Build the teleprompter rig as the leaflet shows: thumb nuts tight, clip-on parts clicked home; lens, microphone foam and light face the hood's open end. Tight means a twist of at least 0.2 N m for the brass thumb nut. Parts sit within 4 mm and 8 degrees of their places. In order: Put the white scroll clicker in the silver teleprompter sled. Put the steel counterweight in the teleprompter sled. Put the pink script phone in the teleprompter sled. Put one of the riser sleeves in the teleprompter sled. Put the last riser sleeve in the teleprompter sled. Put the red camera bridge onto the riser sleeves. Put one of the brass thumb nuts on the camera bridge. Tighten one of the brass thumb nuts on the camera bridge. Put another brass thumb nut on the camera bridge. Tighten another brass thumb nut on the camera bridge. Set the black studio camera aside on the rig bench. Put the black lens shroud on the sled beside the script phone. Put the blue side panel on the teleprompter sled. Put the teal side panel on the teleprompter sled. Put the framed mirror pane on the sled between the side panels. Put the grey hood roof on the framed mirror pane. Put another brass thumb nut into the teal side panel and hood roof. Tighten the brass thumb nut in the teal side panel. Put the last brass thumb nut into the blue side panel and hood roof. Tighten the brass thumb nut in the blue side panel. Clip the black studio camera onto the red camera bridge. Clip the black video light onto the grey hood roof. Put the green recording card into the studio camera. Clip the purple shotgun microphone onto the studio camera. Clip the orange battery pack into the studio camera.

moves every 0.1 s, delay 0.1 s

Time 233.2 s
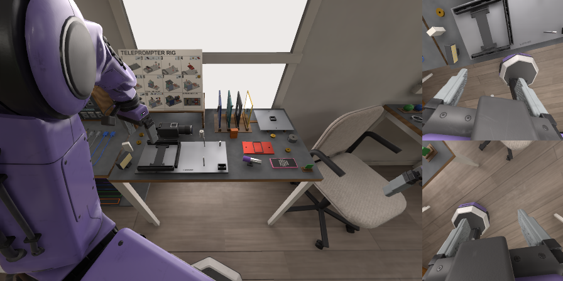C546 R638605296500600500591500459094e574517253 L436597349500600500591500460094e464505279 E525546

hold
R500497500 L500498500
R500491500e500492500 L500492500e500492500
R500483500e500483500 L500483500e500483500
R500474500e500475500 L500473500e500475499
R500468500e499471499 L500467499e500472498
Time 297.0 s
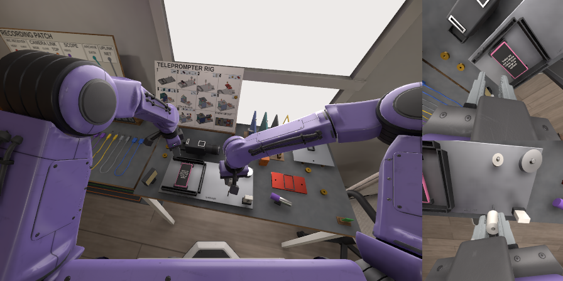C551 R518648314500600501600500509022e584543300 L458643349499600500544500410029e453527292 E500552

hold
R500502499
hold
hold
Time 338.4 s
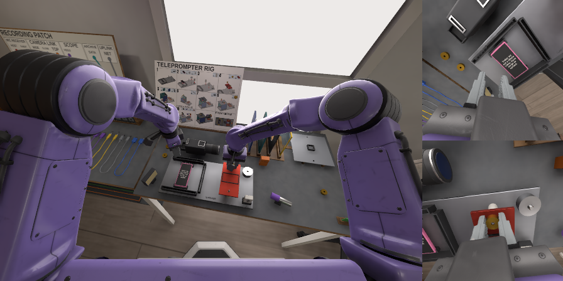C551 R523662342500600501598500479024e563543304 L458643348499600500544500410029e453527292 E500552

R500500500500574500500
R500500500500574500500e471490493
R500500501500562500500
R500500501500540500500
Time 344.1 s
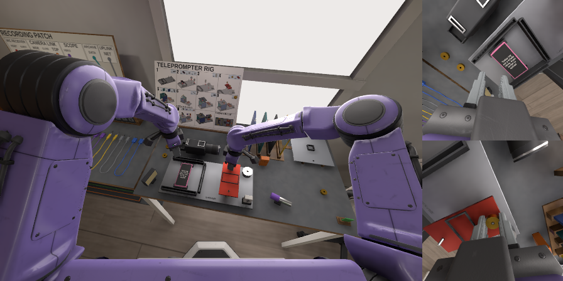C551 R523662342500600500550500587025e575552306 L458643348499600500544500410029e453527292 E500552

R500500501500575500500e476482498
R500500501500575501500
R500500501500575500500
R500500501500575500500e472484495
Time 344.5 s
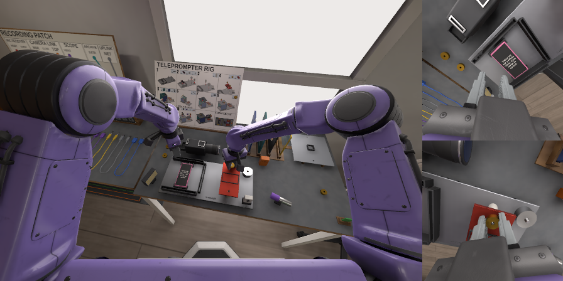C551 R523662342500600500598500521025e568546305 L458643349499600500544500410029e453527292 E500552

R500500501500575500500
R500500501500574500500
R500500501500574500500
R500500501500570500500e471490493
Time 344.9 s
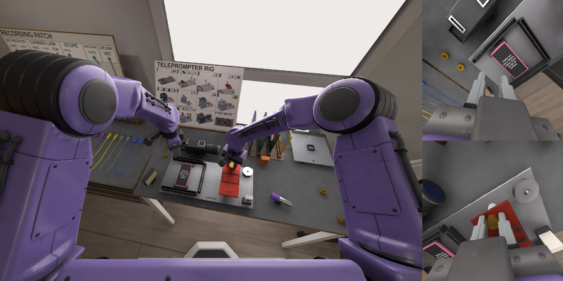C551 R523662342500600500581500441024e559541303 L458643348499600500544500410029e453527292 E500552

R500500501500551500500
R500500501500529500500
hold
hold
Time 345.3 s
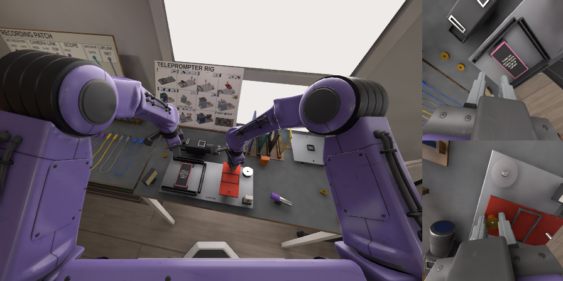C551 R523662342500600500531500405024e551539302 L458643349499600500544500410029e453527292 E500552

hold
hold
R500500501500499500513
hold
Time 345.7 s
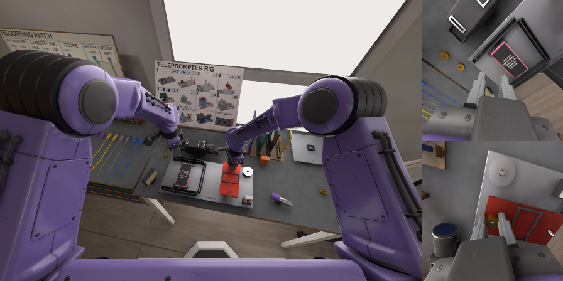C551 R523662342500600500527500404024e551539302 L458643349499600500544500410029e453527292 E500552

hold
R500500499
R500500499500488500500
R500499499500469500500
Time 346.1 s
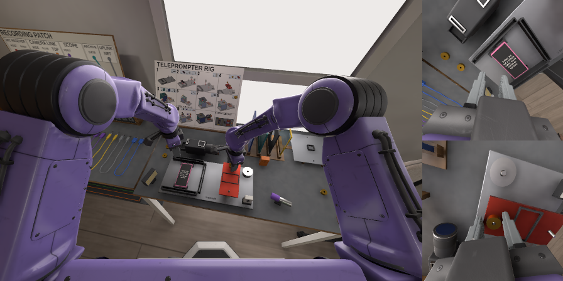C551 R523662342500600500528500404037e551539301 L458643348499600500544500410029e453527291 E500552

R500500499500450500500e521506505
R500500500501439500500
R500500500501435500500e528510506
R500500500501434500500
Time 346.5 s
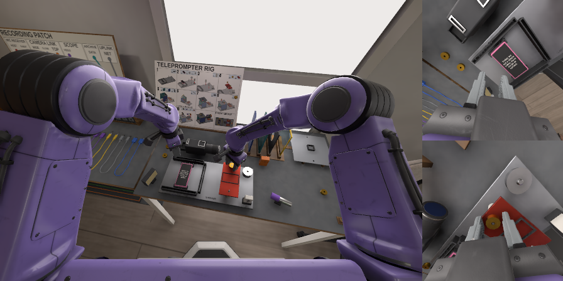C551 R523662342500600500573501431037e556540303 L458643348499600500544500410029e453527292 E500552

R500500500500434499500e529515506
R500500500500434499500
R500500501500434499500
R500500500500434500500
